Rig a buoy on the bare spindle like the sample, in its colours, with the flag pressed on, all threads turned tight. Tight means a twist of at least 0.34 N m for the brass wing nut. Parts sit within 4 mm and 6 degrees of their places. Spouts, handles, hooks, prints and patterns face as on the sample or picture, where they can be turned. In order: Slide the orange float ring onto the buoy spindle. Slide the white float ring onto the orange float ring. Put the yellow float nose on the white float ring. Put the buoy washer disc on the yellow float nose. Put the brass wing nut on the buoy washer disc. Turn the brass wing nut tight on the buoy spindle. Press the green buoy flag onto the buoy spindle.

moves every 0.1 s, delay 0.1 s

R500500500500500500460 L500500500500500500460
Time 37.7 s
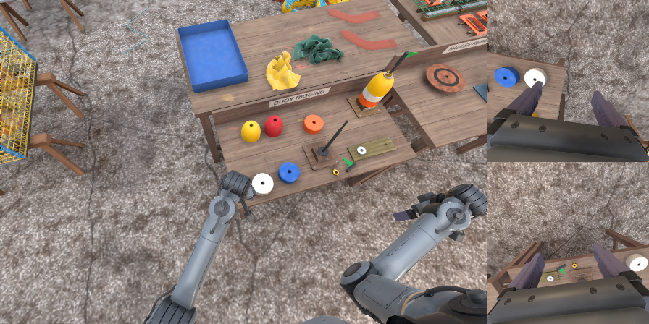C567 R652695283500600500404500470094e579651230 L497701293500600500404500470094e462648209 E484567

R498498504501498500460 L499498503500501501460
R495495511502496499460 L498495508501504502460
R491491523504492498500 L495489516502508504460
R487486534506487497460 L493484523502511506460
R484481543508484496462 L491480530503514508469
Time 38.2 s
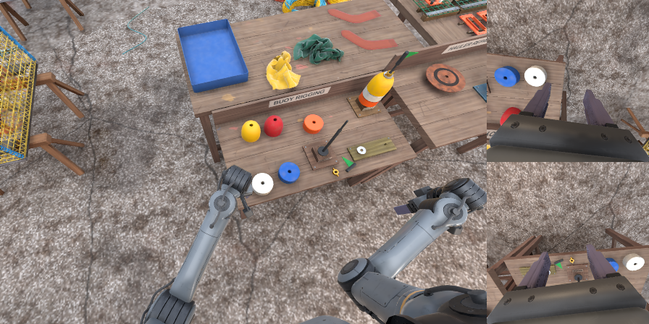C567 R649692290502600505408504461063e578651231 L495698298495600502402496479056e461647213 E484567

R483480547509482495500 L491478532503516509500
R481480548510482495500 L490478532503516509500
R481479547510482496500 L491478533503516508500
R481479547509481496500 L491478533503516508500
R481479548509481495500 L491477533504516509500
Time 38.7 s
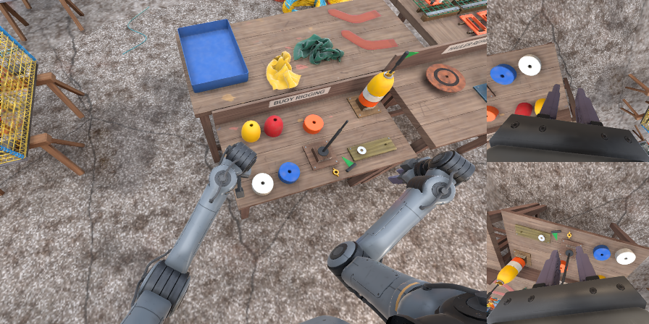C567 R638681316505597524427520434032e572650241 L490686316481597511402480508032e457641229 E484567

R480479548509482495500 L490477533504516509500
R478480547509482496500 L490478533503516509500
R476480546510481496500 L491479533503517509500
R474482545510481495500 L491480533504517509500
R471483544510481495500 L491481532504517509500
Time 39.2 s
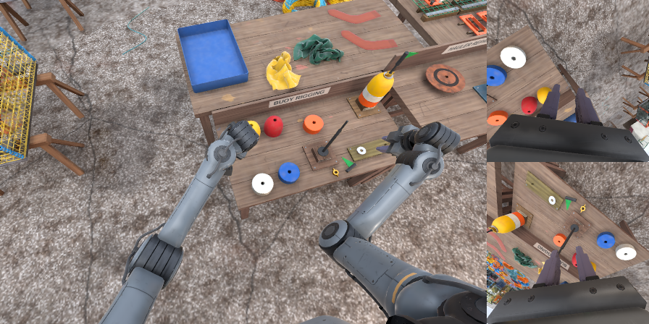C567 R625669342502591542458539418032e567646254 L484673334470592526415462536032e454631243 E484567

R468484543510481496500 L491483531504517509500
R465486541510481496500 L491484530504517509500
R462488538510480495500 L492486529503517510500
R459489536510480495500 L493488528503517510500
R457491534510481495500 L493489526504517509500
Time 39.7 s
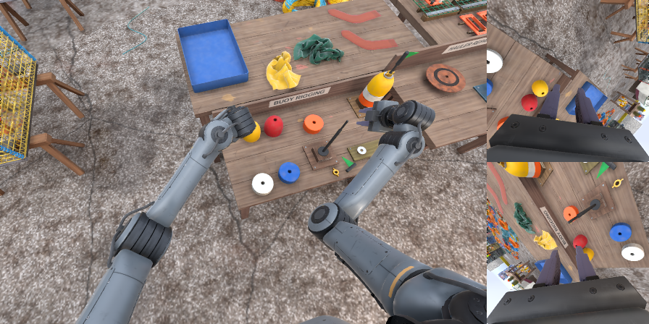C567 R606661365490581557494557418032e559640265 L479664351464583542440445558032e449620254 E484567

R454493530510481495500 L492492524504517509500
R453495527510481496500e483492507 L492494522503517509500
R451497526509482496500e484492506 L493495521503517508500
R450499523509482496500e488495503 L493497520503516508500
R449501519509483496500e491497502 L494499517503515508500
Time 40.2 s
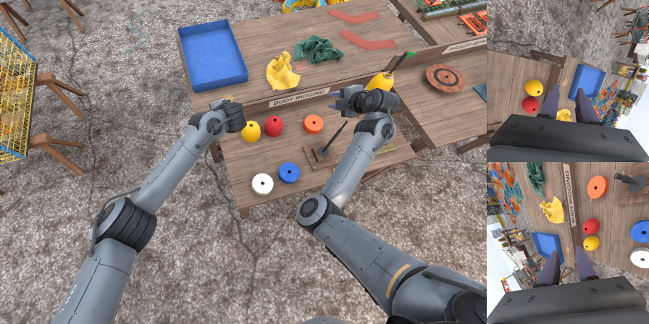C567 R579658381475572565527570434032e551636269 L475661364467574559472433569032e443611259 E484567

R448502517509483496500e493498500 L495501515503515508500
R447504515508483496500e495497501 L495502514503515507500
R447504514508484496500e497497502 L495503514503514507500
R447504514508484496500e498497503 L495503514503514508500
R448505513508484496500e499496506 L496502514503514508500
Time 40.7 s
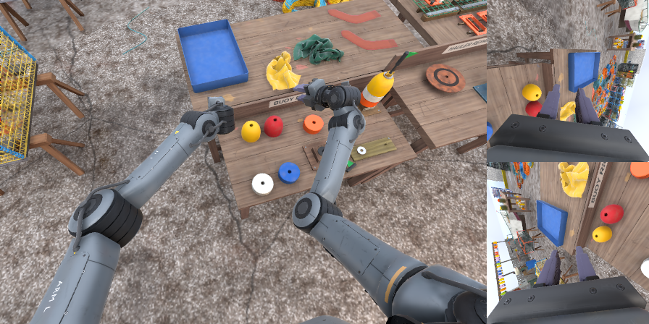C567 R549660390459564565551576459032e548635270 L472662373475566571502427569032e437605262 E484567

R448504514508484497500e501494509 L495502514503514507500
R448504514508484497500e502492512 L495503513503514507500
R448504513508484496500e503490514 L495503513503514507500
R448504513508484496500e503486518 L496503513503515508500
R450504513508485496500e503482521 L496502513503514508500
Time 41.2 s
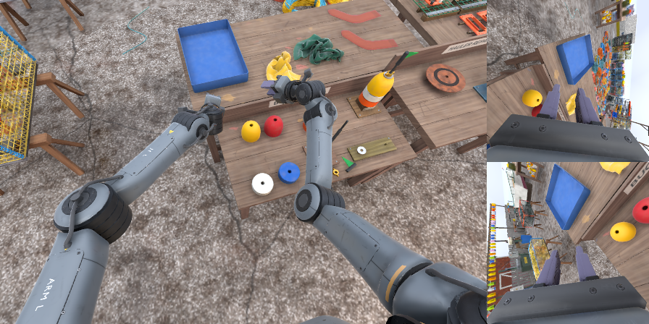C567 R519663397443557559565575489032e548631276 L469663380486559580532426560032e434600264 E484567

R453503512508486497500e504479523 L496503512503513507500
R463503509506488497500e503479522 L497502509502511505500
R475502506504492498500 L498501506502507503500
R486501504502496499500 L499501503501504502500
hold
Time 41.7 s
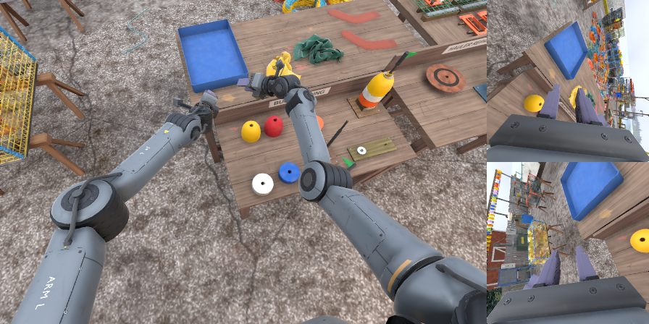C567 R498664401434554552568572512032e550620287 L467664386497554584550428548032e434598265 E484567

hold
R501500500500500500500
L500500500
B502500496
B509499487
B518497474
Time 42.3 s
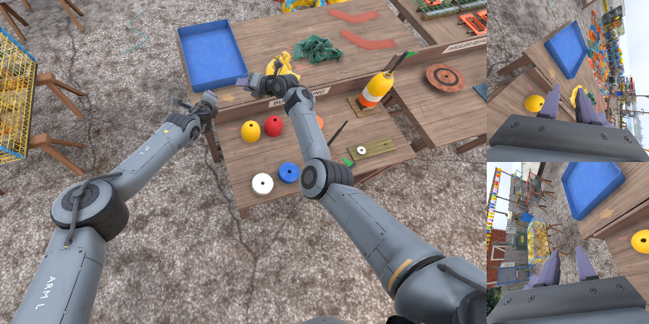C567 R498664402434554552569572513032e550619288 L467664386497554584551429548032e434598265 E484567

B526496461
B533495450
B539494441
B543492434
B546492429
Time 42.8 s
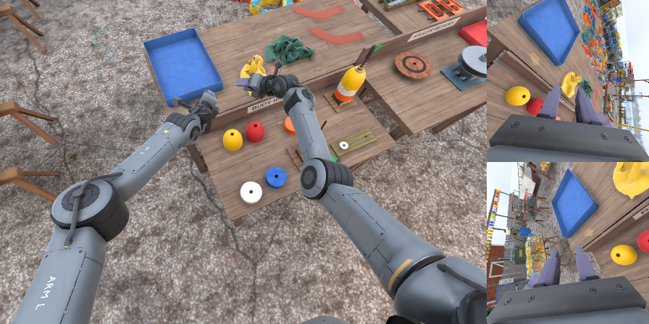C567 R498664402434554552569572512032e550619288 L467664386497554584551429548032e434598265 E484567

B547491427
B547491428
B545492431
B542493436
B537494444
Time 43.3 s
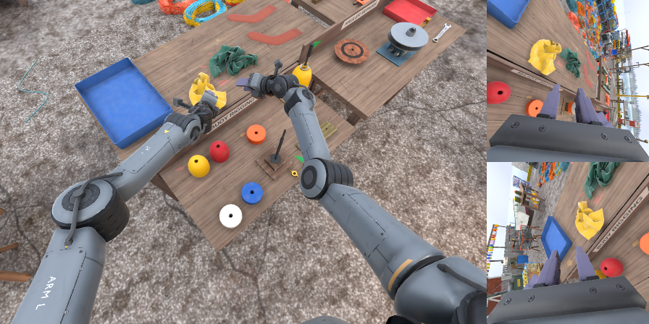C567 R498664402434554552569572513032e550619288 L467664386497554584551428548032e434598265 E484567

R500501499 B530495454
B523496464
B513496476
B504498490
hold
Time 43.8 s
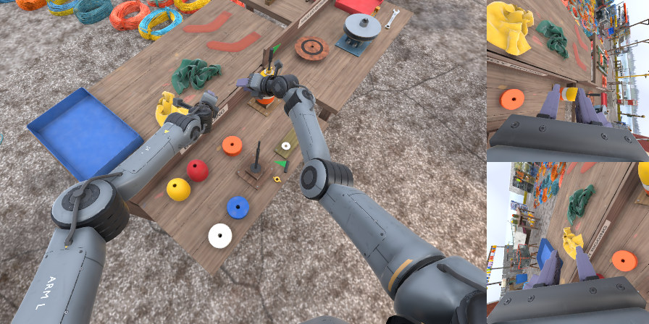C567 R498664402434554552569572513032e550619288 L467664386497554584551429548032e434598264 E484567

hold
hold
hold
hold
R500500500
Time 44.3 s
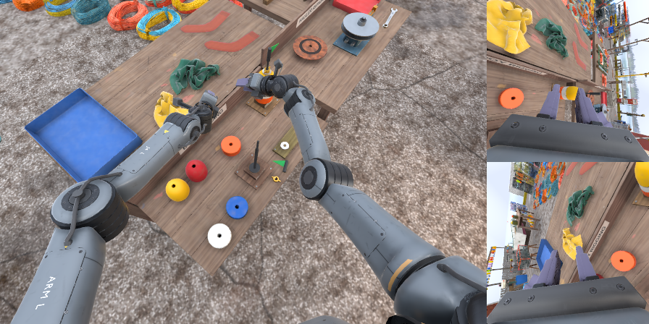C567 R498664402434554552569572513032e550619288 L467664386497554584551429548032e434598265 E484567

hold
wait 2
R500502500 L500502500
R500506500e500506500 L500506500e500506500
R500509500e500511500 L500510500e499510500
R500512499e499514500 L500512499e499513500
